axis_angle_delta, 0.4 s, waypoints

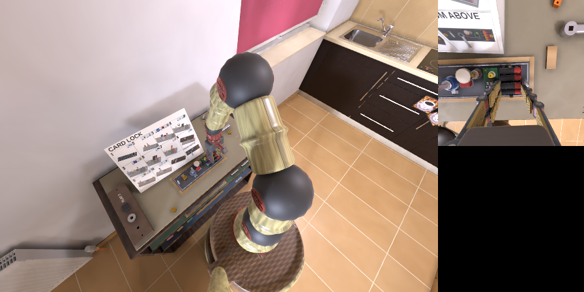R 457 -52 54, -1 1 -100, 23 -97 -1, 49. Base. Camera 36 157 905, 47 -26 -84, -49 -87 0

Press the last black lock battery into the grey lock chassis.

position: 0.0 0.0 -0.2; rotation: -0.79 0.00 0.61 0.1; gripper: 6.4
